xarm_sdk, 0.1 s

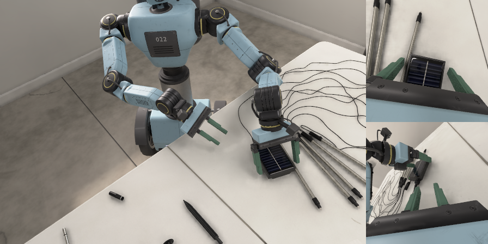R 567 260 53, 41 83 -38, 71 -55 -43, 33. L 653 436 30, 47 18 -86, 37 -93 1, 110. Camera 1159 295 767, -67 -17 -73, -12 99 -12
right.set_servo_cartesian([566.5, 260.4, 52.8, -131.7, -54.8, 9.8])
right.set_gripper_position(259)
left.set_servo_cartesian([653.4, 436.4, 29.9, 179.6, -30.4, 22.0])
left.set_gripper_position(850)

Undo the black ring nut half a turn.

right.set_servo_cartesian([566.8, 260.2, 52.9, -131.7, -54.8, 9.8])
left.set_servo_cartesian([653.4, 436.4, 30.1, 179.6, -30.4, 22.0])
left.set_gripper_position(580)
